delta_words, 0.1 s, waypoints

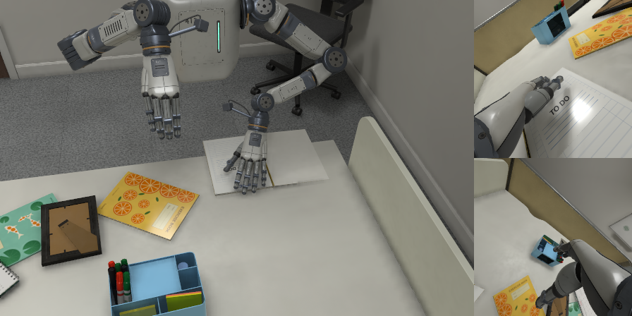R -138 647 815, 0 100 0, 19 0 -98, 96, tips 15 -12 123, 21 106 124, 4 106 125, -13 107 122, -28 104 102. L 32 1017 1007, -16 98 -8, 9 10 99, 35, tips 68 -88 87, 32 -133 107, 6 -144 113, -21 -134 108, -47 -113 94. Camera 1760, 1 69 73, 100 -1 0

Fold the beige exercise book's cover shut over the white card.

R up 2 L down 2 near 1 tipaway 0 open 1t500500500i500500500m501502501r500501501l500500500
